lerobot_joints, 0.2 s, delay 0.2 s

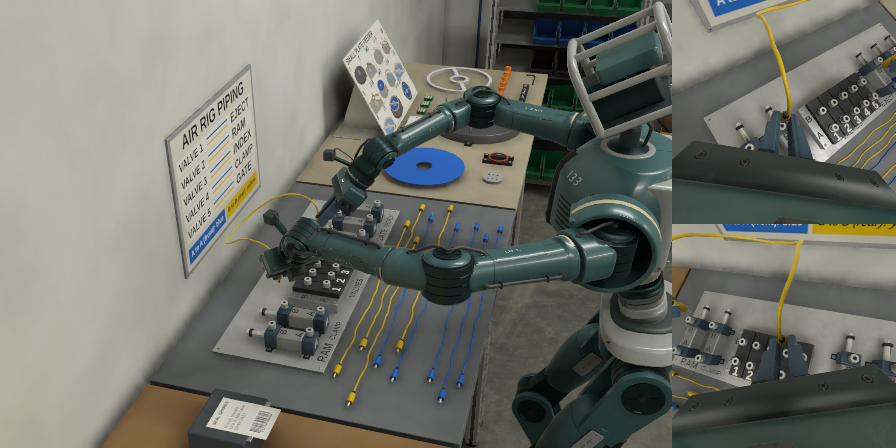R joints 96 15 -101 70 73 -49 41, 667 -4 158, 59 27 -76, 41 -91 0, 12. L joints 93 36 -99 58 116 -50 -32, 691 215 149, 45 -45 -77, -71 -71 0, 12. Torso joints 407. Base. Camera 146 1530 1129, 26 -81 -52, -96 -29 -2
{"right_j1.pos": 95.9, "right_j2.pos": 15.0, "right_j3.pos": -101.1, "right_j4.pos": 70.4, "right_j5.pos": 73.2, "right_j6.pos": -49.2, "right_j7.pos": 40.8, "right_grip.pos": 10, "left_j1.pos": 92.8, "left_j2.pos": 36.5, "left_j3.pos": -98.8, "left_j4.pos": 57.8, "left_j5.pos": 115.7, "left_j6.pos": -50.0, "left_j7.pos": -32.1, "left_grip.pos": 10, "t1.pos": 407.3, "forward.pos": 0.0, "left.pos": 0.0, "turn_left.pos": 0.0}

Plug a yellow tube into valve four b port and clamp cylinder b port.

{"right_j1.pos": 92.2, "right_j2.pos": 14.8, "right_j3.pos": -103.4, "right_j4.pos": 72.2, "right_j5.pos": 67.3, "right_j6.pos": -46.5, "right_j7.pos": 46.5, "right_grip.pos": 0, "left_j1.pos": 88.2, "left_j2.pos": 36.9, "left_j3.pos": -98.4, "left_j4.pos": 59.2, "left_j5.pos": 114.2, "left_j6.pos": -45.8, "left_j7.pos": -32.8, "left_grip.pos": 0, "t1.pos": 407.8, "forward.pos": -0.2, "left.pos": 0.1, "turn_left.pos": 0.0}
